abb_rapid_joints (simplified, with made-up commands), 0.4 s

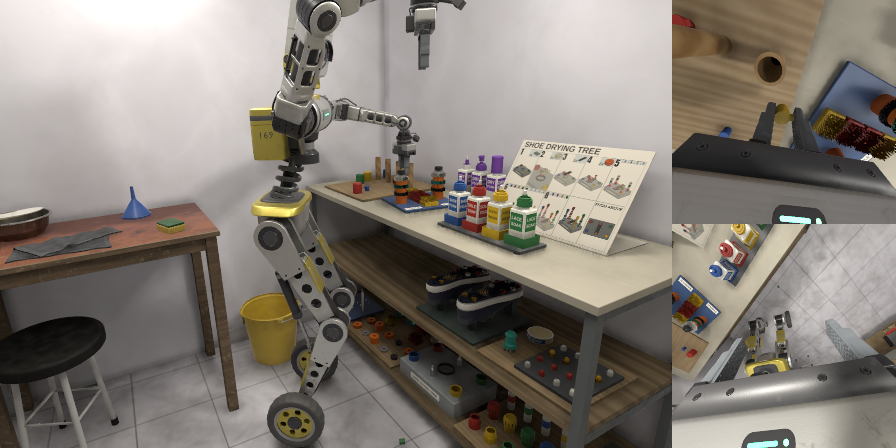R joints 158 28 -135 75 -37 105 -150, 406 -225 1291, 0 0 -100, 0 -100 0, 110. L joints 69 87 -81 96 -92 78 45, 367 493 886, 0 0 -100, 59 -81 0, 24. Torso joints 410. Base. Camera 344 -1408 1231, -15 94 -30, 99 14 -4
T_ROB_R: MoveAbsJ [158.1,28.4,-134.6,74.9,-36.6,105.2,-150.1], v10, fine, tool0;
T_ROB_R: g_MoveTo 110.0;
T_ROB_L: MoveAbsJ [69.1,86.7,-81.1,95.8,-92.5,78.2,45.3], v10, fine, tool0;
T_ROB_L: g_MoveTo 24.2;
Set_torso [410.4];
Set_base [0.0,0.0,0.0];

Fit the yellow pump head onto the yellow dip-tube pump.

T_ROB_L: MoveAbsJ [80.4,75.9,-80.2,96.4,-92.5,90.6,43.3], v300, fine, tool0;
T_ROB_L: g_MoveTo 0.0;
